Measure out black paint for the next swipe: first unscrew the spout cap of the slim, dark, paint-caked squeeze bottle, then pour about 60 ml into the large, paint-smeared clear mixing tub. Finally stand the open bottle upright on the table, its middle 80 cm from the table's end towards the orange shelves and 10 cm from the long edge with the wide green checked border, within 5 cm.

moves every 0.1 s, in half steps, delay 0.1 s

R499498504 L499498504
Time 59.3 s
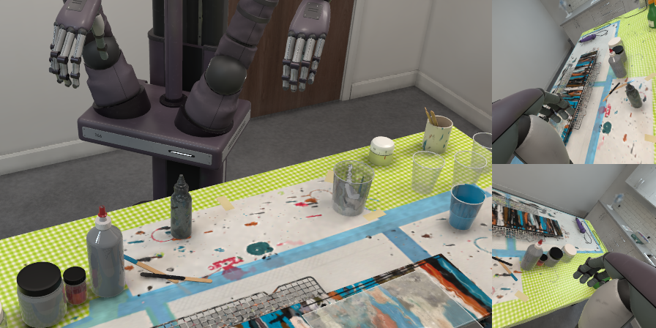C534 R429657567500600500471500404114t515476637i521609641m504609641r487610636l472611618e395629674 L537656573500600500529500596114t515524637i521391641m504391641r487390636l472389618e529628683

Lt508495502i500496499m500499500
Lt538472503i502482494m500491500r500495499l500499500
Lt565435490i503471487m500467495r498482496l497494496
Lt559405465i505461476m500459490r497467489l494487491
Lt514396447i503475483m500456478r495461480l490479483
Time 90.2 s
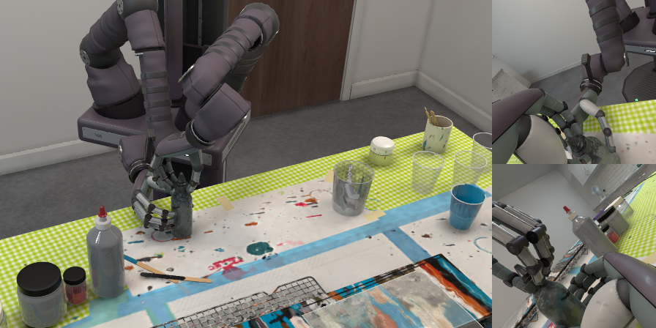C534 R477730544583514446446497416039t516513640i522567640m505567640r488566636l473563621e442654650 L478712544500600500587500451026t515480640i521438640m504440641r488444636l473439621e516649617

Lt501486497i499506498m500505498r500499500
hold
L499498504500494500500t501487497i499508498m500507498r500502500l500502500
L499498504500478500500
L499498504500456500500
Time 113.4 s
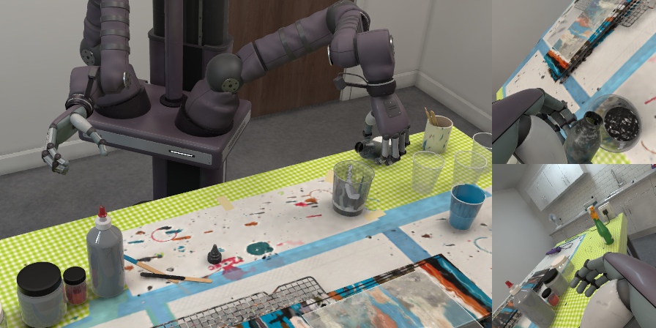C534 R424708559554534423418500443074t515497639i521587640m504586641r488587636l473589621e423628681 L588709582498596530459472587040t516488639i521434640m504433641r488437635l473438620e575667680

L497494503
hold
hold
hold
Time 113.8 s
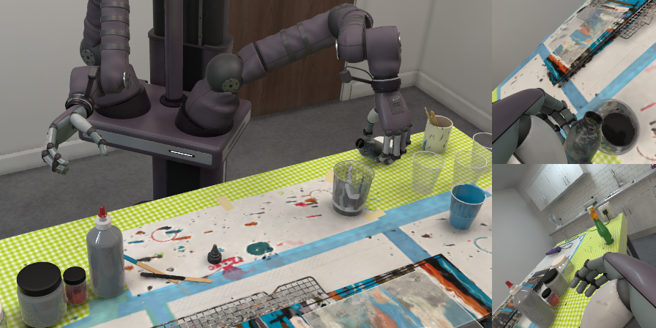C534 R424708559554534423418500443074t515497639i521587640m504586641r488587636l473589621e423628681 L587708582492597525461474588040t516488639i521434640m504433641r488437635l473438620e577670682

hold
hold
hold
hold
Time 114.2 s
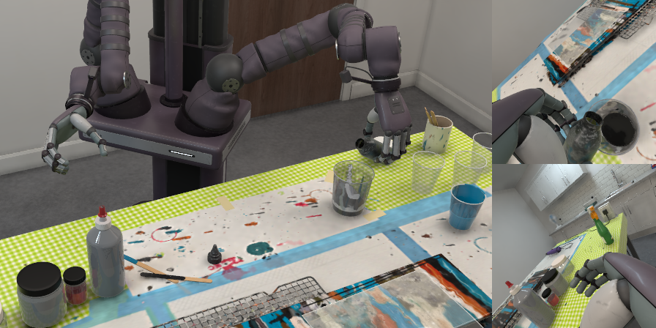C534 R424708559554534423418500443074t515497639i521587640m504586641r488587636l473589621e423628681 L587708581492597525461474588040t516488639i521434640m504433641r488437635l473438620e577670682

hold
hold
hold
hold
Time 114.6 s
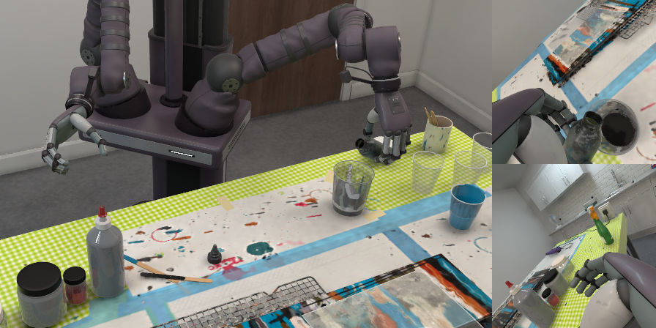C534 R424708559554534423418500443074t515497639i521587640m504586641r488587636l473589621e423628681 L587708581492597525461474588040t516488639i521434640m504433641r488437635l473438620e577670682

hold
hold
hold
hold
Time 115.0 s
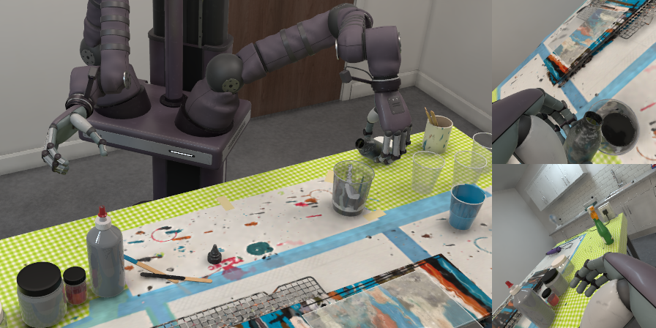C534 R424708559554534423418500443074t515497639i521587640m504586641r488587636l473589621e423628681 L587708581492597525461474588040t516488639i521434640m504433641r488437635l473438620e577670682

hold
hold
hold
hold
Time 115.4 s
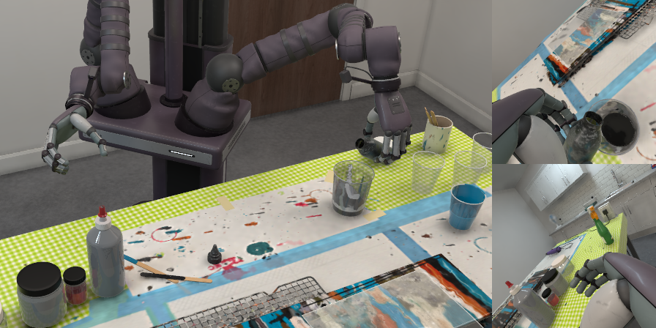C534 R424708559554534423418500443074t515497639i521587640m504586641r488587636l473589621e423628681 L587708581492597525461474588040t516488639i521434640m504433641r488437635l473438620e577670682

hold
hold
hold
hold
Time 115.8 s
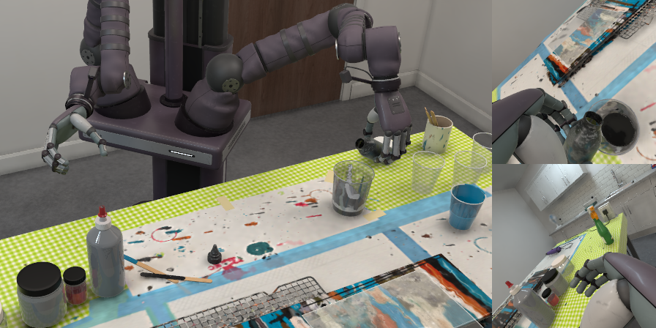C534 R424708559554534423418500443074t515497639i521587640m504586641r488587636l473589621e423628681 L587708581492597525461474588040t516488639i521434640m504433641r488437635l473438620e577670682

hold
hold
hold
hold
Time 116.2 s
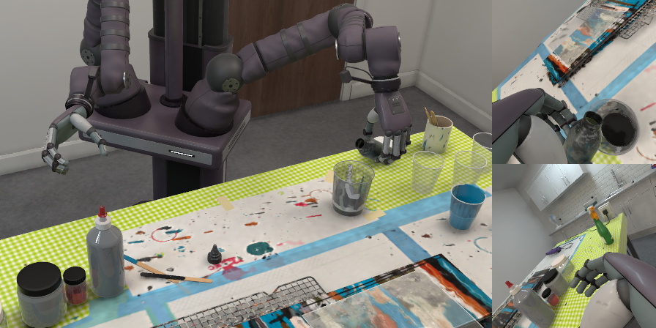C534 R424708559554534423418500443074t515497639i521587640m504586641r488587636l473589621e423628681 L587708581492597525461474588040t516488639i521434640m504433641r488437635l473438620e577670682

hold
hold
hold
hold
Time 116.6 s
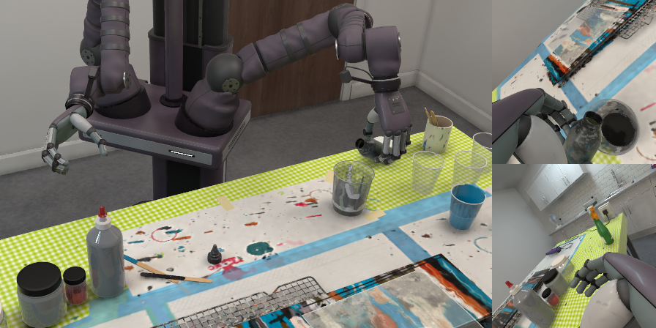C534 R424708559554534423418500443074t515497639i521587640m504586641r488587636l473589621e423628681 L587708581492597525461474588040t516488639i521434640m504433641r488437635l473438620e577670682

hold
hold
hold
hold
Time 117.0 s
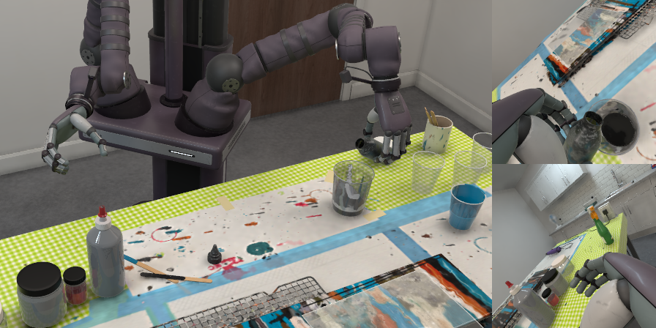C534 R424708559554534423418500443074t515497639i521587640m504586641r488587636l473589621e423628681 L587708581492597525461474588040t516488639i521434640m504433641r488437635l473438620e577670682

hold
hold
hold
hold
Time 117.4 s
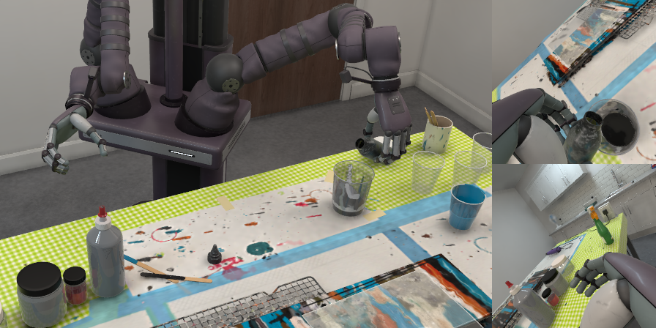C534 R424708559554534423418500443074t515497639i521587640m504586641r488587636l473589621e423628681 L587708581492597525461474588040t516488639i521434640m504433641r488437635l473438620e577670682

hold
hold
hold
hold
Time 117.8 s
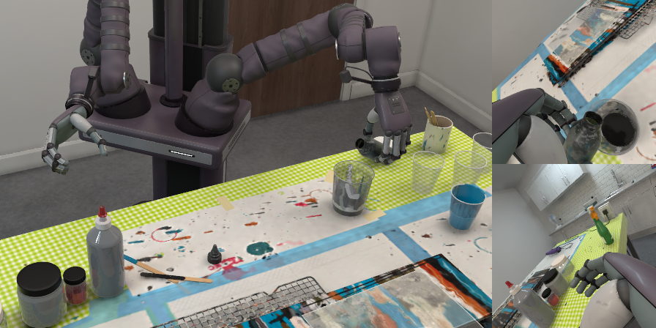C534 R424708559554534423418500443074t515497639i521587640m504586641r488587636l473589621e423628681 L587708581492597525461474588040t516488639i521434640m504433641r488437635l473438620e577670682

Le486474503
Le469446506
Le453424507
Le445418505
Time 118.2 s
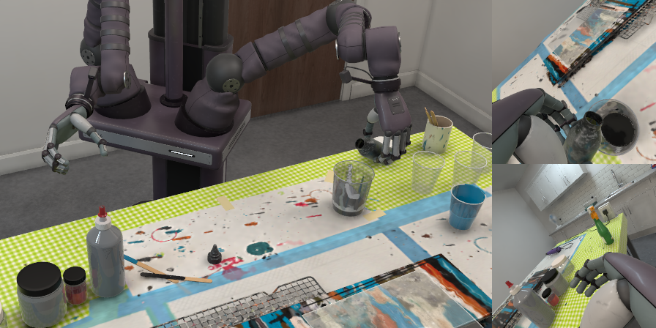C534 R424708559554534423418500443074t515497639i521587640m504586641r488587636l473589621e423628681 L587708581492596525461474588040t516488639i521434640m504433641r488437635l473438620e575667683

Le439420499
Le438422495
Le436426488
Le435430483
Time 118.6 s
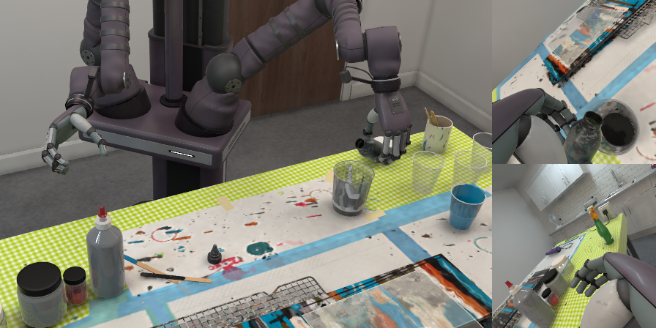C534 R424708559554534423418500443074t515497639i521587640m504586641r488587636l473589621e423628681 L587708581492596525461474588040t516488639i521434640m504433641r488437635l473438620e566654683

Le433436479
Le435442475
Le435446472
Le438452469
